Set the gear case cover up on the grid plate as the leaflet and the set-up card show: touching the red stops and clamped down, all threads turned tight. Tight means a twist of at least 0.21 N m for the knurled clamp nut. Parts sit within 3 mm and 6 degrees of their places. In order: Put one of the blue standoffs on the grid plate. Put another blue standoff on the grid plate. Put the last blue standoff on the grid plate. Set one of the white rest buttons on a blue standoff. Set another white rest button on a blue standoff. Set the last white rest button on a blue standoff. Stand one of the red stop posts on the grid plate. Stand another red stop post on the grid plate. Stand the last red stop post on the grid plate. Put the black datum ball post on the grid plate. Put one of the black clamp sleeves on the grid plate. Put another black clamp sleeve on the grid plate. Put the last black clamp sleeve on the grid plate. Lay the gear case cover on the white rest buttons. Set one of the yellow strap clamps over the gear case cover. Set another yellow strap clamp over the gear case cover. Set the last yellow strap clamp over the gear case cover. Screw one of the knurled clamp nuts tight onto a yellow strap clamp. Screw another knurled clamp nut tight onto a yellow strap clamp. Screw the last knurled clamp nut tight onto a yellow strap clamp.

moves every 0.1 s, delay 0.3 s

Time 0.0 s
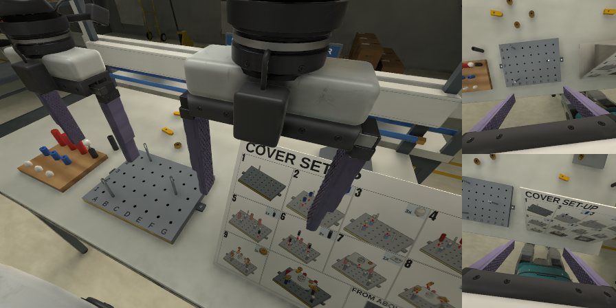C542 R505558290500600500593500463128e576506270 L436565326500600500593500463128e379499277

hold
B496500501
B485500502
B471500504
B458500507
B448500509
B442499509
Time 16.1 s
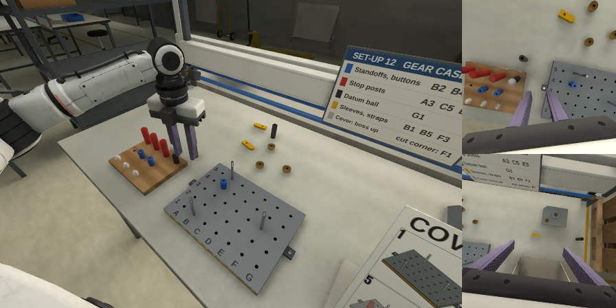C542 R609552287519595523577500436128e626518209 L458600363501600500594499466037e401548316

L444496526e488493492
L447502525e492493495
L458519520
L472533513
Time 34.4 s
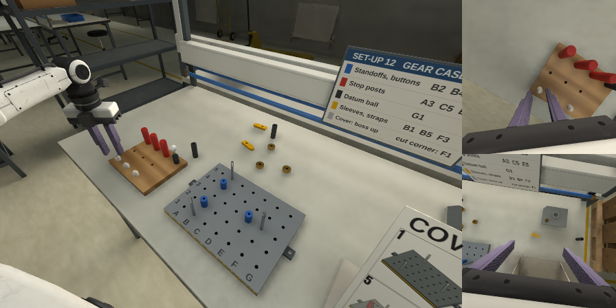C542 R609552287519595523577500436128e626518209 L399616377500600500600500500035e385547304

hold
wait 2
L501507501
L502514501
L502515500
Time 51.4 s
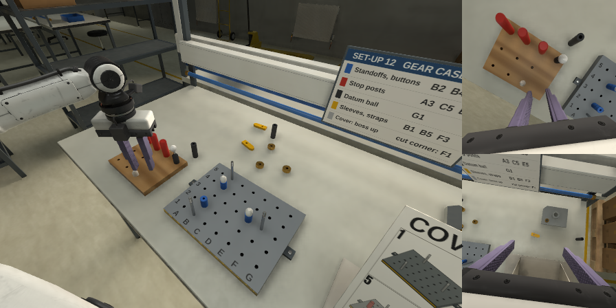C542 R609552287519595523577500436128e626518209 L428609357501600500600499501035e380546299

L499513501
hold
hold
hold
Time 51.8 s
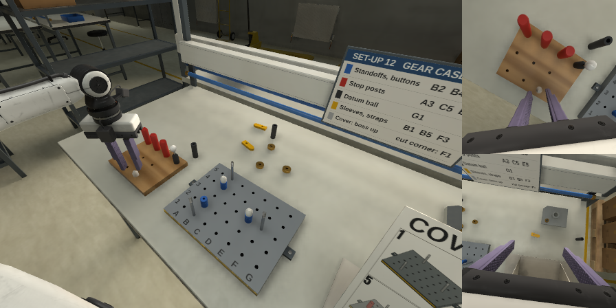C542 R609553287519595523577500436128e626518209 L421615360500600500600500500035e379546298

hold
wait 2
L500507500
L501514500
L501515500
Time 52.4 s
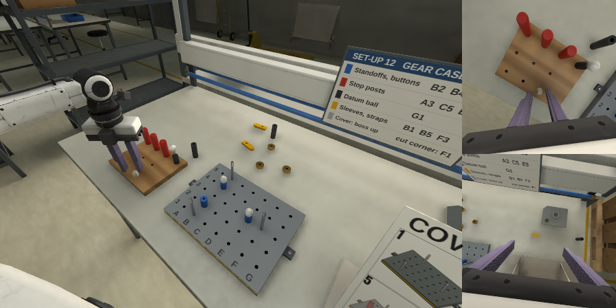C542 R609553287519595523577500436128e626518209 L421616360500600500600500501035e379547298

L500511500
L500506500
hold
hold
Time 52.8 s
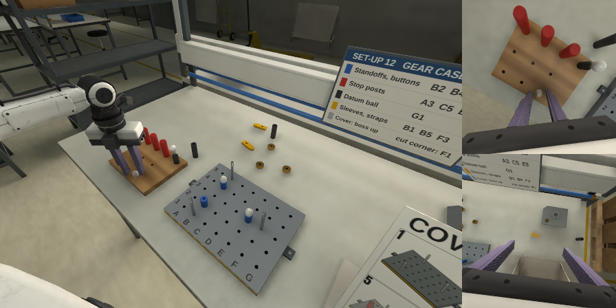C542 R609553287519595523577500436128e626518209 L421620360500600500600500501035e380548298

L500500500500500500465
hold
hold
hold
hold
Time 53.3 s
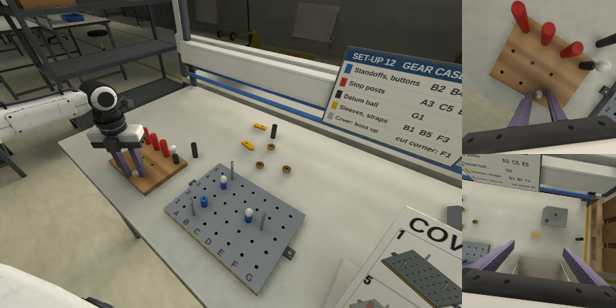C542 R609553287519595523577500436128e626518209 L421622360500600500600500501035e380548298

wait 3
L500489500
L502478500
L509474496
L520476490
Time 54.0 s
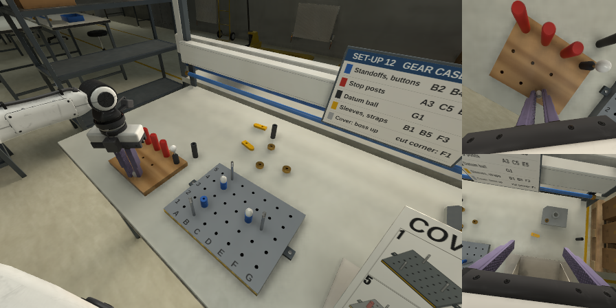C542 R609553287519595523577500436128e626518209 L421622360500600500600500501016e380548298

L535482483
L547490477
L553493474e515501516
L554492474
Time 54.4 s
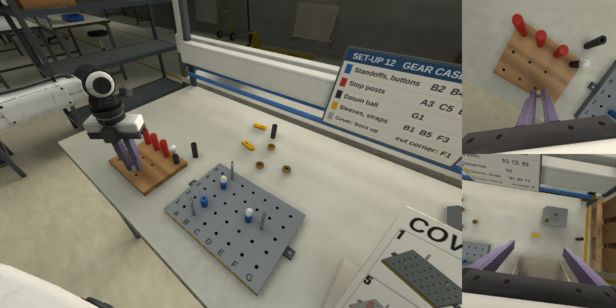C542 R609553287519595523577500436128e626518209 L426612358500600500600500501016e380546298

L553492473
L554493473
L554493474
L551494475e535502523
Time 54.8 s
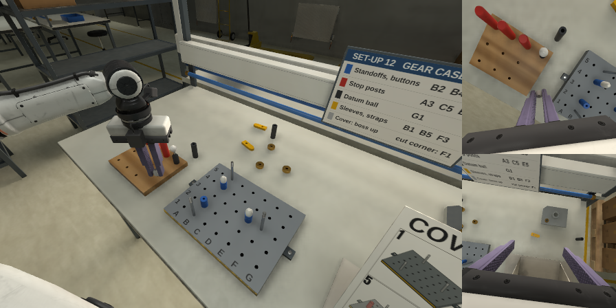C542 R609553287519595523577500436128e626518209 L450607346499600501600501501016e389548307

L541498480e528502517
L530504485e521504511
L516512492
L505517497
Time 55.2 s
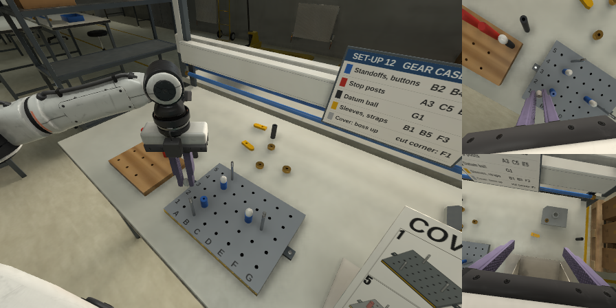C542 R609553287519595523577500436128e626518209 L471605336499600500600501501016e400549315

L501512500
hold
hold
L500500500
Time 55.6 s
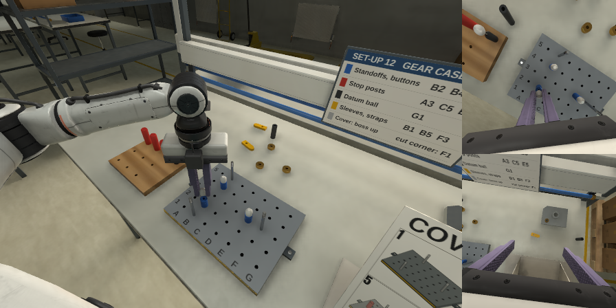C542 R609553287519595523577500436128e626518209 L479610332500600500600500501016e406552318

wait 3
L499501500
L499502500
L500504500
L500505500
L500505500
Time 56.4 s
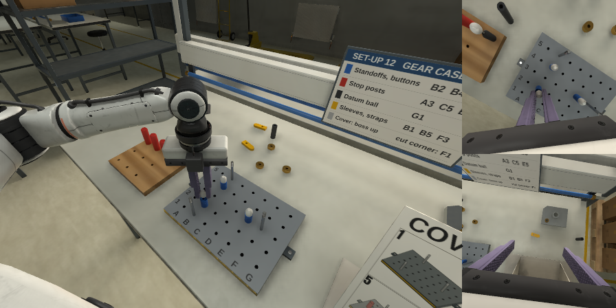C542 R609553287519595523577500436128e626518209 L479610332500600500600500501016e406552318

L500505500
L500505500
L500505500
L500504500500500500510
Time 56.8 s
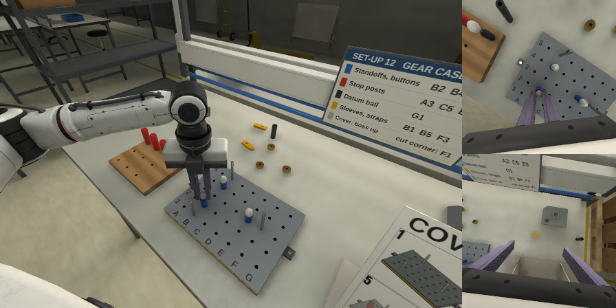C542 R609553287519595523577500436128e626518209 L479612332500600500600500501016e406553317

L500502500500500500509
hold
hold
hold
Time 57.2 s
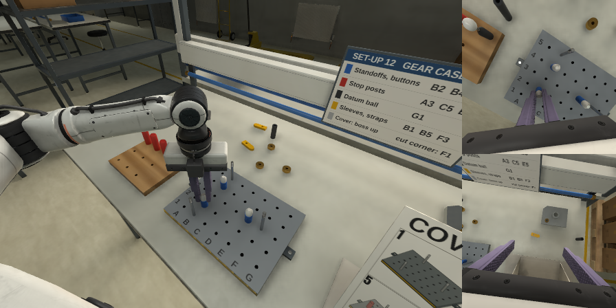C542 R609553287519595523577500436128e626518209 L479614332500600500600500501018e406554317

hold
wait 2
L500489500
L499478501500500500515
L494475508
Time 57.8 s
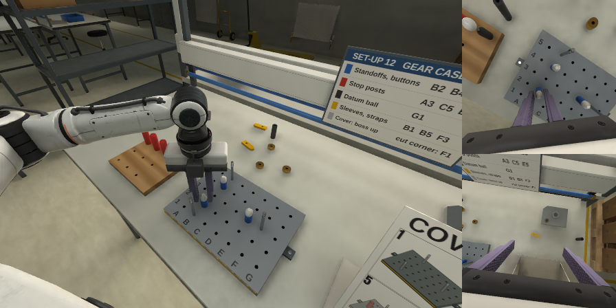C542 R609553287519595523577500436128e626518209 L479614332500600500600500501025e406554317

L486478518
L477484531
L468491541
L465494547
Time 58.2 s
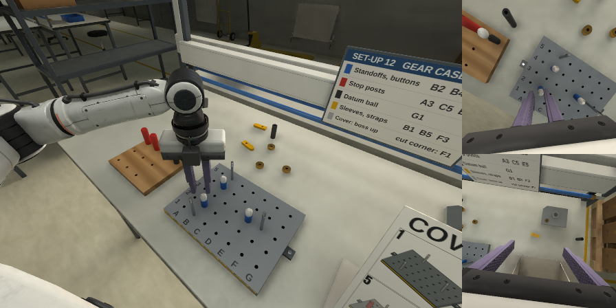C542 R609553287519595523577500436128e626518209 L477606334500600500600500501025e405551318

L464494548
L464494548e495490498
L464493548e499491500
L464493548
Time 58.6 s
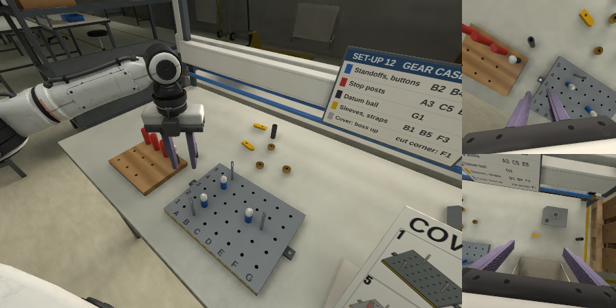C542 R609553287519595523577500436128e626518209 L464601352500600499600500501040e400548315

L466495546
L472499538
L480505527
L489513515
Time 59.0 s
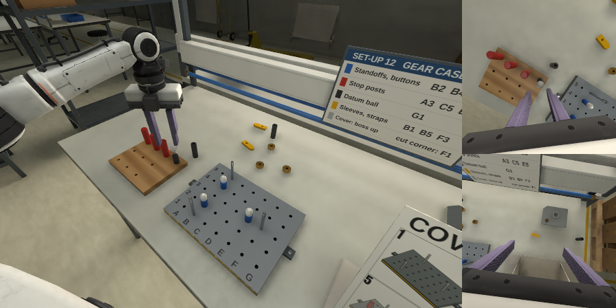C542 R609552287519595523577500436128e626518209 L448598373501600499600499501040e400545316

L497518506
L500513502
hold
hold
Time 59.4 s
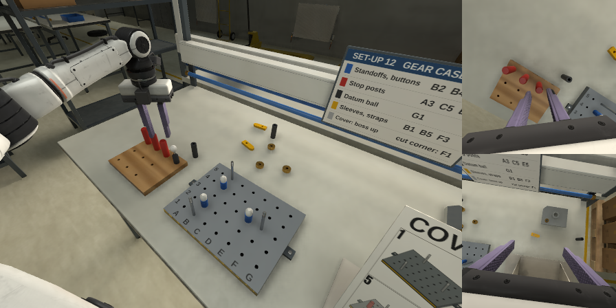C542 R609552287519595523577500436128e626518209 L440603383500600499600500501040e405546318

hold
hold
hold
hold
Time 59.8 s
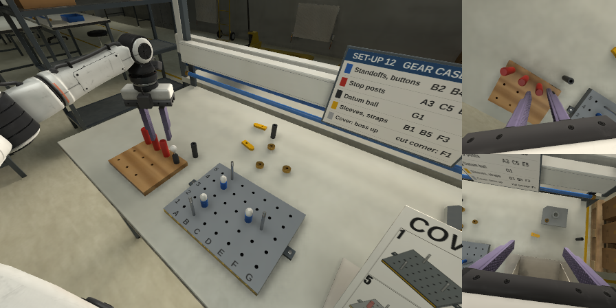C542 R609552287519595523577500436128e626518209 L440604383500600500600500501040e405546318

L500511499
L501521499
L501521499
L500514500
L500507500
hold
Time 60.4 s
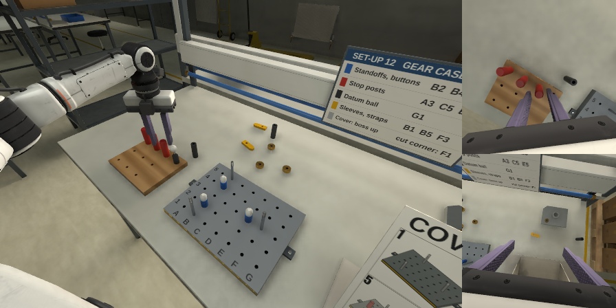C542 R609552287519595523577500436128e626518209 L440610383500600500600500501040e404549317

hold
L500500500500500500460
hold
hold
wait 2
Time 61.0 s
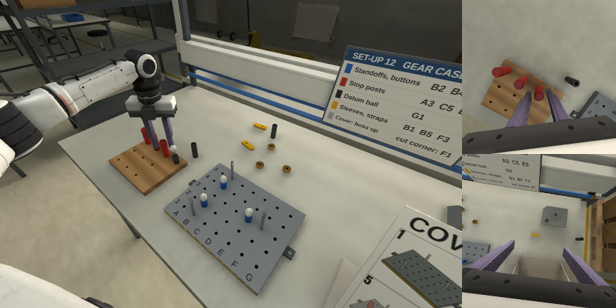C542 R609552287519595523577500436128e626518209 L440612383500600500600500501040e404549317

hold
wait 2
L500489500
L500475500
L503459499e501481502
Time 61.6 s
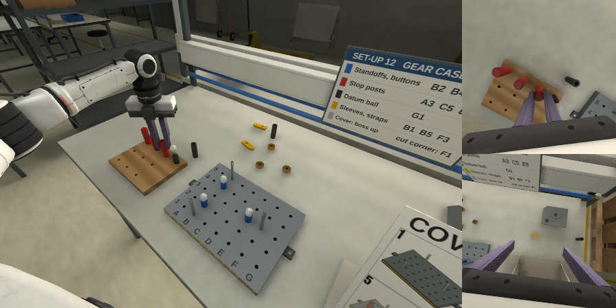C542 R609552287519595523577500436128e626518209 L440612383500600500600500501022e404549317

L508448496
L517446491
L528451485
L539462480e513482505
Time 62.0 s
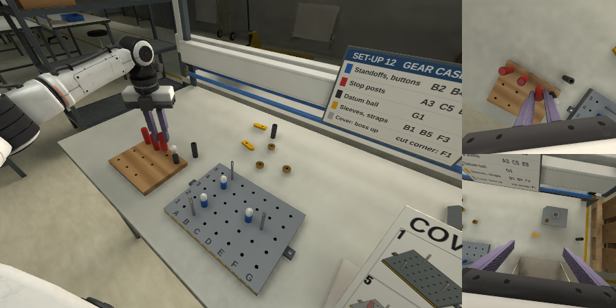C542 R609552287519595523577500436128e626518209 L441599383500600500600500501022e405543318

L547474476e513482504
L552486473e515483504
L554494472e520489506
L555497471e523488506
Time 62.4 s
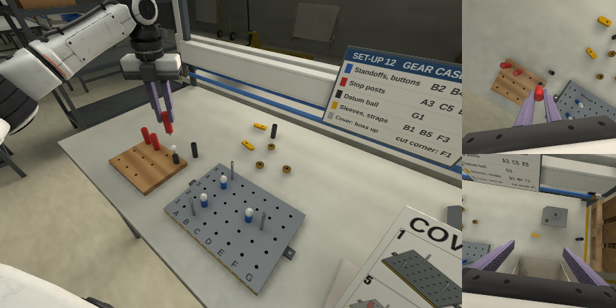C542 R609553287519595523577500436128e626519209 L455581375500600500600500501022e410535320

L555499471e526488506
L554505472
L552513473
L546526476
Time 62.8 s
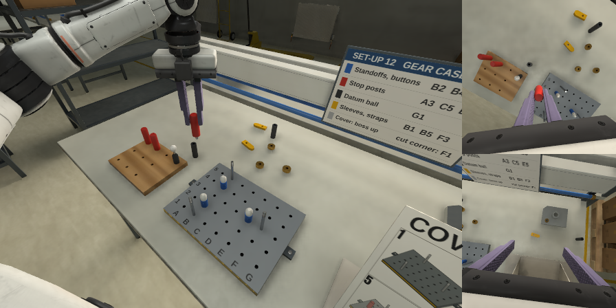C542 R609552287519595523577500436128e626518209 L479577363499600500600501501022e420529323

L538538481
L526548487
L515551493e504522501
L506542497e500516500
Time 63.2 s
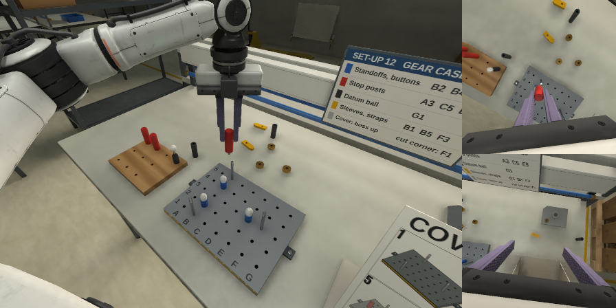C542 R609552287519595523577500436128e626518209 L498583353499600500600501501022e430531325

L501527499
L500513500
hold
hold
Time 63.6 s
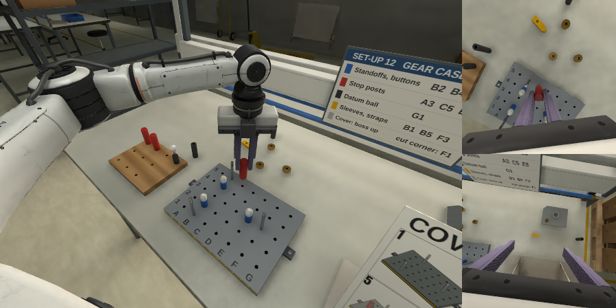C542 R609552287519595523577500436128e626518209 L506605349500600500600500501022e435541326

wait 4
L500501499
L499502499
L499503499
L500504499
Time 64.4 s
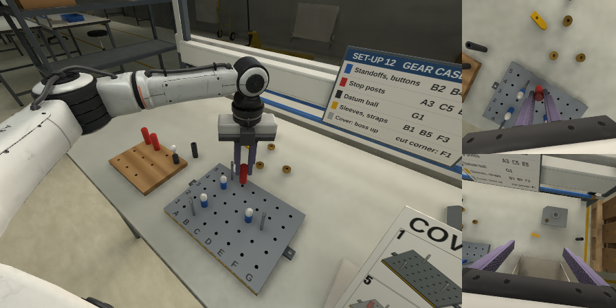C542 R609552287519595523577500436128e626518209 L506607349500600500600500501022e434542326

L500505500
L500505500
L500504500
L500504500
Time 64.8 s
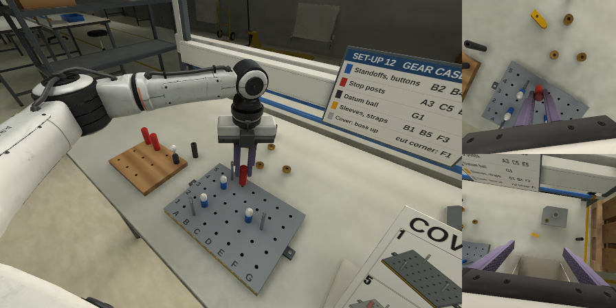C542 R609552287519595523577500436128e626518209 L506609348500600500600500501022e434543326

L500505500
L500505500
L500503500500500500510
L500501500500500500508
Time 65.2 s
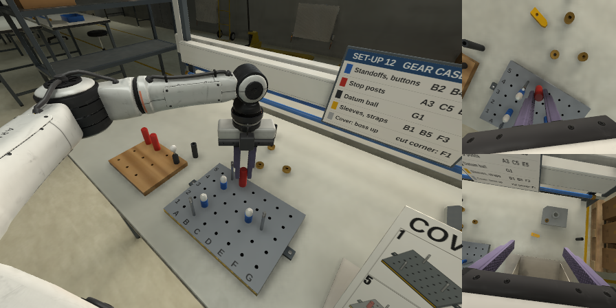C542 R609552287519595523577500436128e626518209 L506611348500600500600500501022e434544326

hold
hold
hold
hold
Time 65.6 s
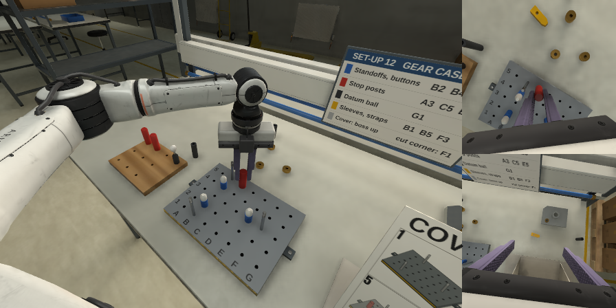C542 R609552287519595523577500436128e626518209 L506612348500600500600500501022e434544326

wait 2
L500490500
L500479500
L500466500
L500459500
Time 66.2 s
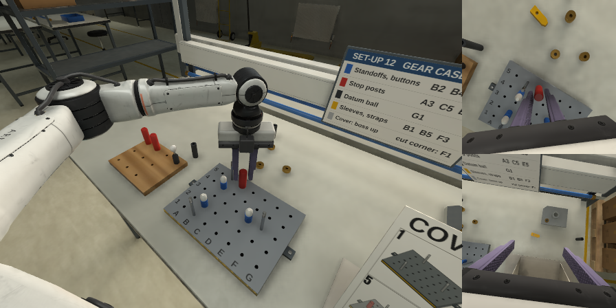C542 R609552287519595523577500436128e626518209 L506612348500600500600500501030e434544326

L500464499
L500476499
L500488500e499491499
hold
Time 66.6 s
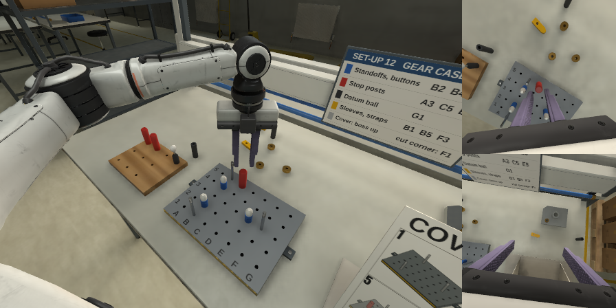C542 R609552287519595523577500436128e626518209 L506595348500600500600500501030e435537326

hold
hold
B500500499
L500500500 B503500489
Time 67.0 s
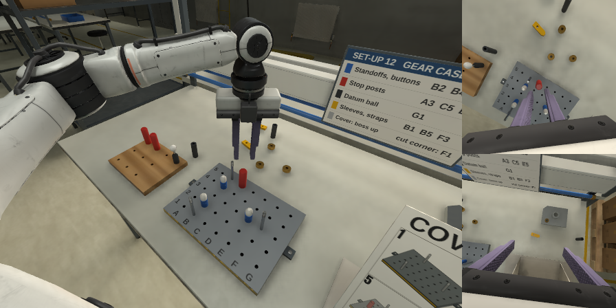C542 R609552287519595523577500436128e626518209 L506591348500600500600500501030e435534326

B507500472
L502500500 B512499458
R502501499 B513499453
B511500460
B507500476
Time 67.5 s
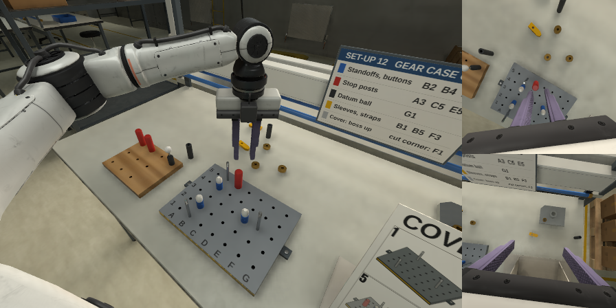C542 R609552287519595523577500436128e626518207 L506591348500600500600500501030e438534328

R498499500
R498500501 L498500501
R499500501
hold
